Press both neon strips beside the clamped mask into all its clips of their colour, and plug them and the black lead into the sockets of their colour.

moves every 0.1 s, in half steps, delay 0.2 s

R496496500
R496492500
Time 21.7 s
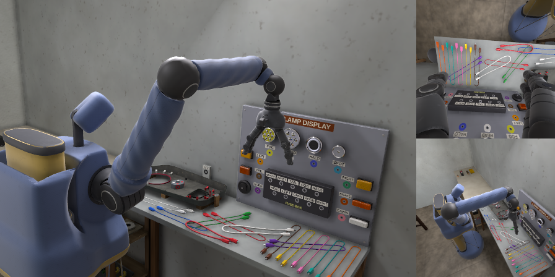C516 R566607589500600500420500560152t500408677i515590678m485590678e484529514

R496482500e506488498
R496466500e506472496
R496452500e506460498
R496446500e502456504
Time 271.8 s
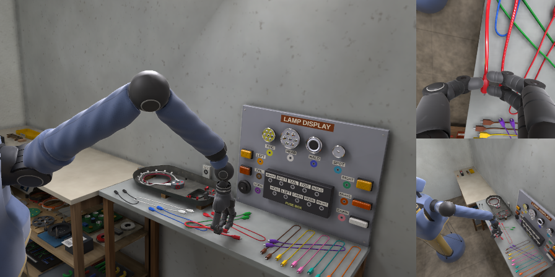C516 R527692591503600505550495587005t500484659i515511660m485513660e462540521

Rt500511493i500490494m500490494
hold
R496490504t500512493m500489494
R491478507500498496500t500513492i500489494
R483456511501492492500
R475430516501488488500t500514491i500488493m500488493
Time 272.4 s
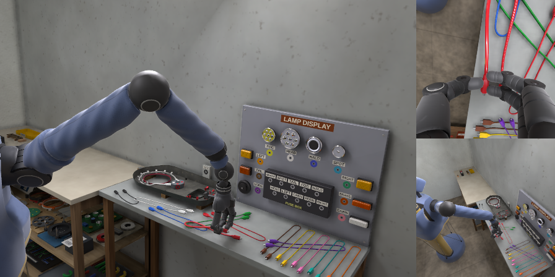C516 R527692591503600505550495587005t500485659i515511660m485513660e462539521

R466410524501486484500
R462400527501484482500e448442496
R466410526499484484500t500516490i500487492m500487493e463470479
R476432520499488488500e498526446
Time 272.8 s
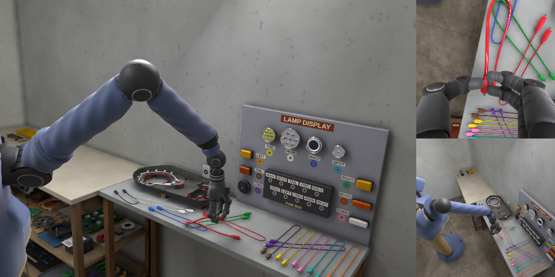C516 R523678595511599506542490590005t500485658i515511660m485513660e454530518

R485452515501492492500i500486492m500486493e521562433
R487456511500492494500e522560443
R485450513499490492500t500517489i500485491m500485492e519552455
R487426515499488484500e517556453
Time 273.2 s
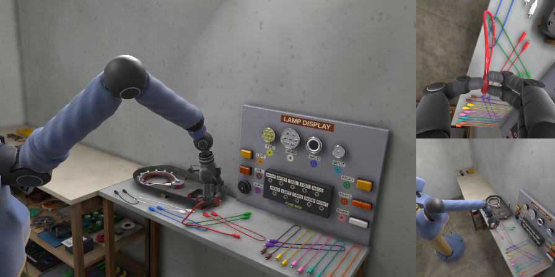C516 R518662600521598507532486594004t500485659i515511661m485513660e449531507

R493404518498482474500t500519488i500484490m500484491e518560451
R505394514496480470500e517554463
R517394511494480467500e516544475
R525394512495480464500e511534483
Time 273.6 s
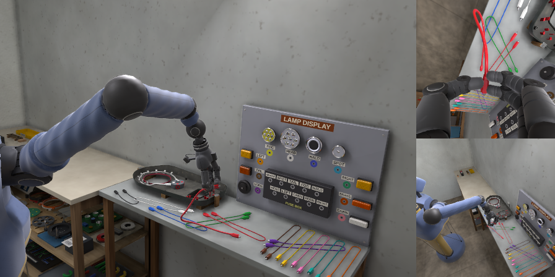C516 R516647602532594510520483597004t500485659i515511661m485513660e450542494

R527392512493480461500e509524489
R528392506493482463500e509522493
R530394502493484465500e509520493
R534396495492488469500e509522493
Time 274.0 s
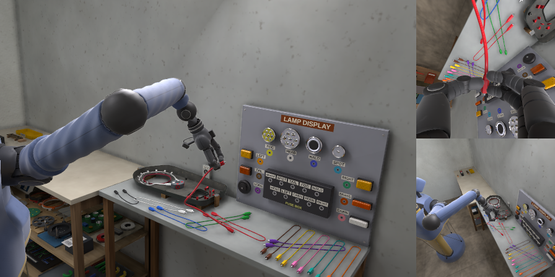C516 R522623604554583513500485599004t500485659i515511661m485513661e451549488

R539398489494490471500e509524493
R543400487494492471500e509524491
R543400485496494472500e507520490
R535406491496492476500e506518494
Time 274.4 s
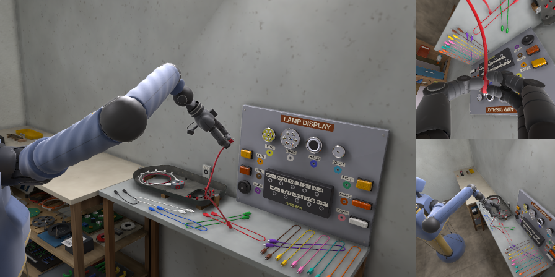C516 R530601603569570515487491599004t500485659i515511661m485513661e452554485

R520414497496490478500e504514496
R489434519495488484500e506504504
R457454545497484492500e505492512
R427476571496478498500e505486518
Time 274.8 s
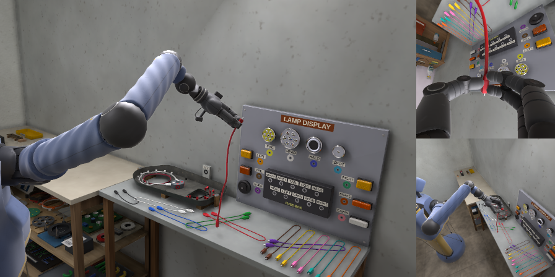C516 R538580600579558518479498598004t500485659i515511661m485513661e452556483

R408492583498474504500e505482520
R401496587500474504500e502478522
R397496589500472504500e510486527
R395498591500470504500e520498532
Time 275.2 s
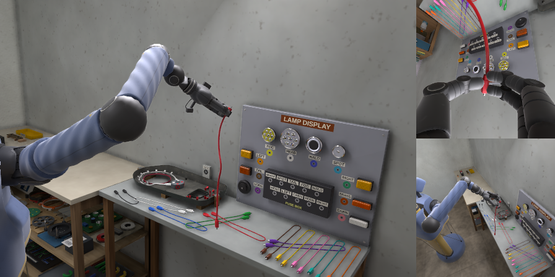C516 R524574614577557529465501594004t500485659i515511661m485513661e451552486

R399500591500470504500
R399500591502472502500
R397498591504472500500
R395498591504470498500
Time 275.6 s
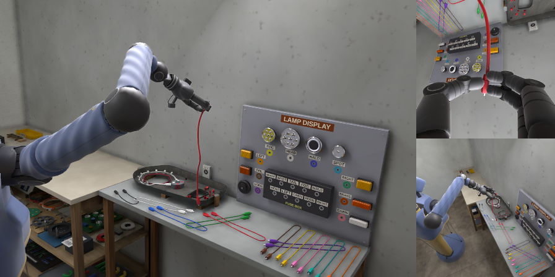C516 R502574633569558543446501584004t500485659i515511661m485513661e453548493

R397498589504472498500
R399498587504472498500
R404500583504474496500
R417502570504480498500
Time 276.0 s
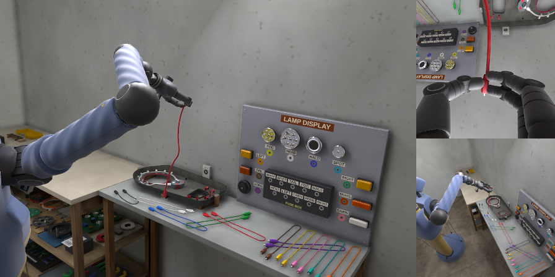C516 R483574651561556556432500574004t500485659i515511661m485513661e458546503

R430506557504486498500
R445506544
R453508535502496500500
R458508527
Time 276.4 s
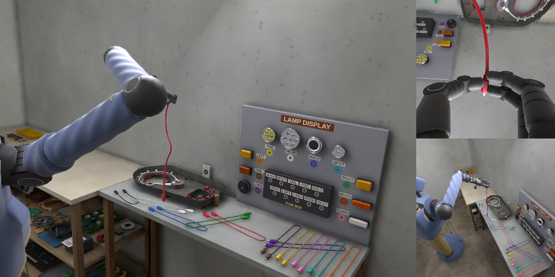C516 R463575669552553567421500561004t500485659i515511661m485513661e461542515

R464506521
R475502516
R483500509
R492500503
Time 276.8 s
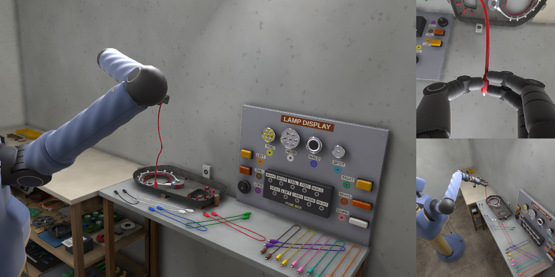C516 R454577676551553568420500560004t500485659i515511661m485513661e460536524

hold
hold
hold
hold
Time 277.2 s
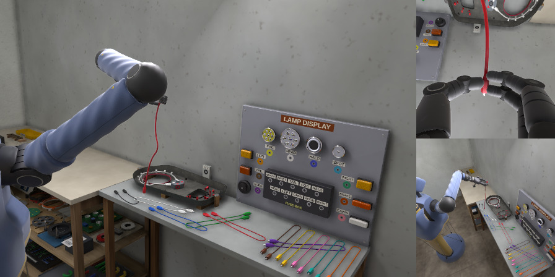C516 R452578677551553568420500560004t500485659i515511661m485513661e460534526

hold
R496496496
hold
hold
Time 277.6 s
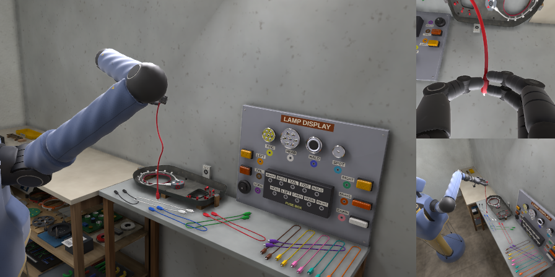C516 R452577677551553568420500560004t500485659i515511661m485513661e460535526

hold
hold
hold
hold
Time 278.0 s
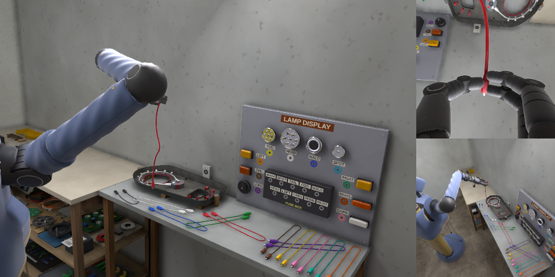C516 R452577677551553568420500560004t500485659i515511661m485513661e460535525

hold
hold
hold
hold
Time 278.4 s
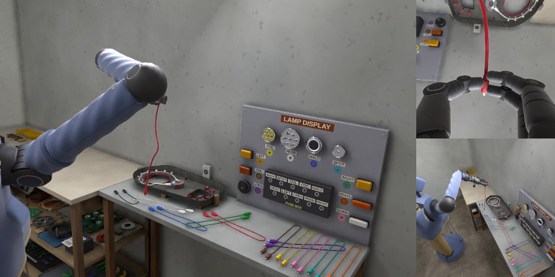C516 R452577677551553568420500560004t500485659i515511661m485513661e460535525

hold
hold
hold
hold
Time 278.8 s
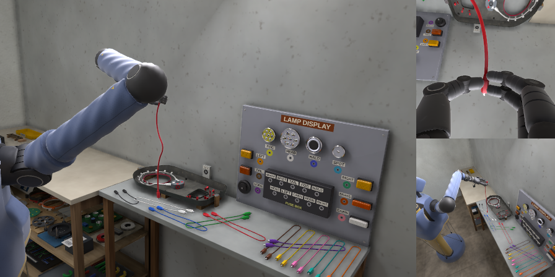C516 R452577677551553568420500560004t500485659i515511661m485513661e460535525

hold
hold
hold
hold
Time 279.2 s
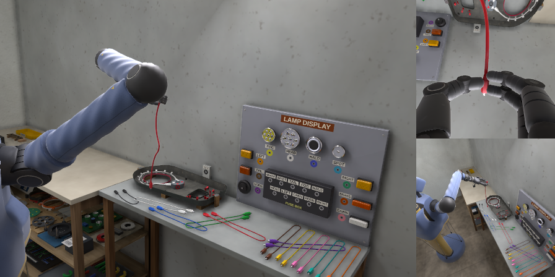C516 R452577677551553568420500560004t500485659i515511661m485513661e460535525

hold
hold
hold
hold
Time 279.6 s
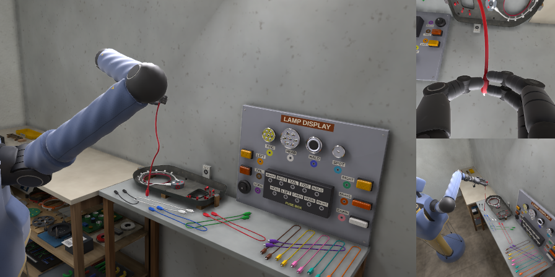C516 R452577677551553568420500560004t500485659i515511661m485513661e460535525

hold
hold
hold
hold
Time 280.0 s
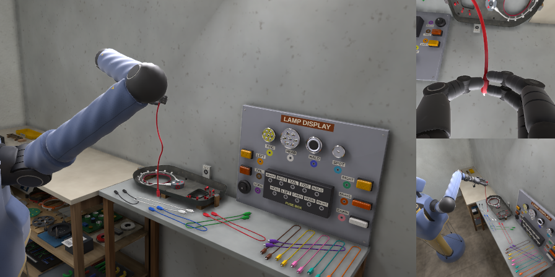C516 R452577677551553568420500560004t500485659i515511661m485513661e460535525

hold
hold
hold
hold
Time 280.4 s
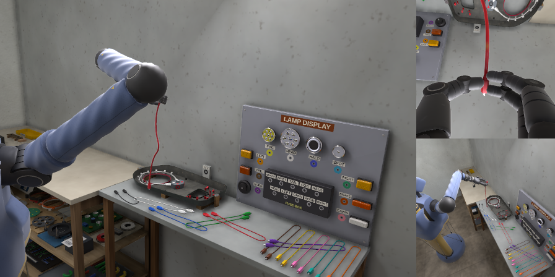C516 R452577677551553568420500560004t500485659i515511661m485513661e460535525

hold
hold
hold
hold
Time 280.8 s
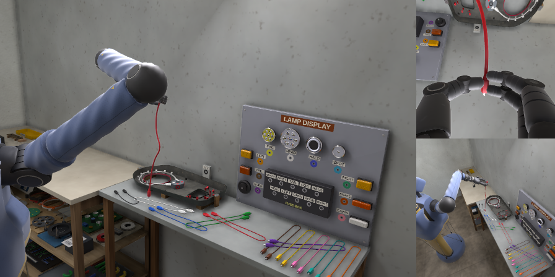C516 R452577677551553568420500560004t500485659i515511661m485513661e460535525

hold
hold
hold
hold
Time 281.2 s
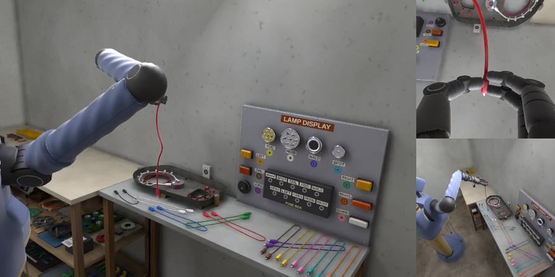C516 R452577677551553568420500560004t500485659i515511661m485513661e460535525

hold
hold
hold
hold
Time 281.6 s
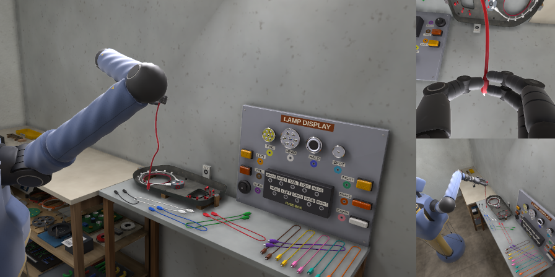C516 R452577677551553568420500560004t500485659i515511661m485513661e460535525

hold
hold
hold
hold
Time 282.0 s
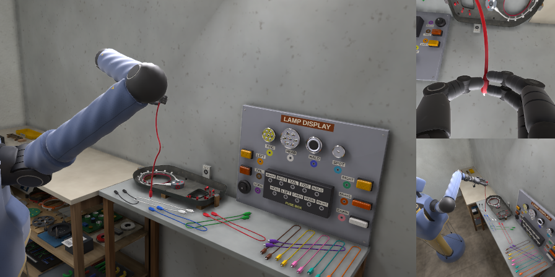C516 R452577677551553568420500560004t500485659i515511661m485513661e460535525

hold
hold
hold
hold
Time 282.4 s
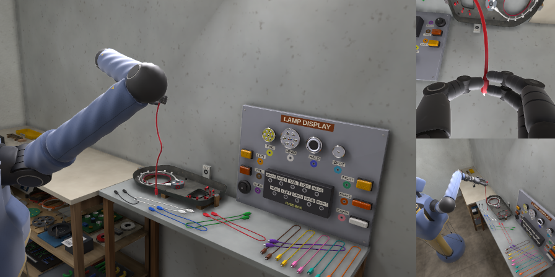C516 R452577677551553568420500560004t500485659i515511661m485513661e460535525

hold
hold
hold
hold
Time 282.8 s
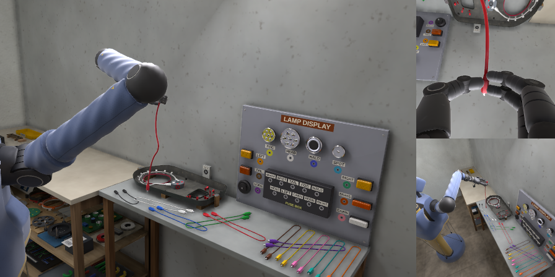C516 R452577677551553568420500560004t500485659i515511661m485513661e460535525

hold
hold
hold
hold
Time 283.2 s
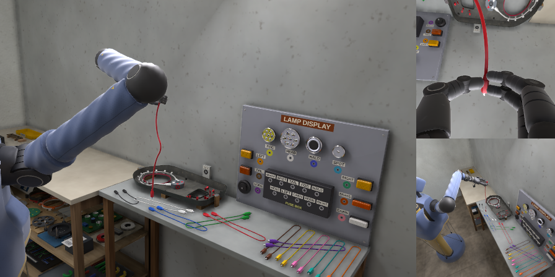C516 R452577677551553568420500560004t500485659i515511661m485513661e460535525

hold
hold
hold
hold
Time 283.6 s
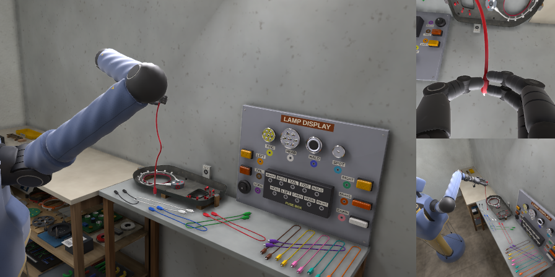C516 R452577677551553568420500560004t500485659i515511661m485513661e460535525

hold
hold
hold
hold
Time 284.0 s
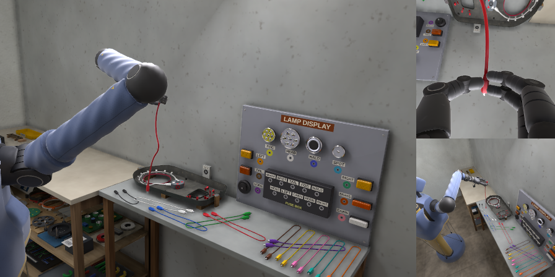C516 R452577677551553568420500560004t500485659i515511661m485513661e460535525

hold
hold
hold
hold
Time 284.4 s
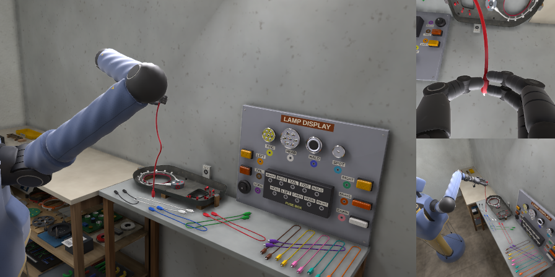C516 R452577677551553568420500560004t500485659i515511661m485513661e460535525

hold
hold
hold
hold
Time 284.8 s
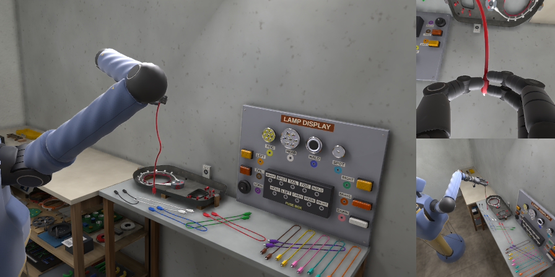C516 R452577677551553568420500560004t500485659i515511661m485513661e460535525

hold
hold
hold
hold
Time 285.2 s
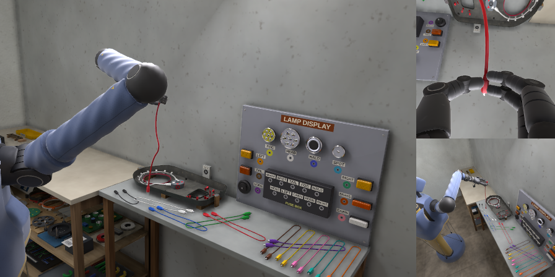C516 R452577677551553568420500560004t500485659i515511661m485513661e460535525

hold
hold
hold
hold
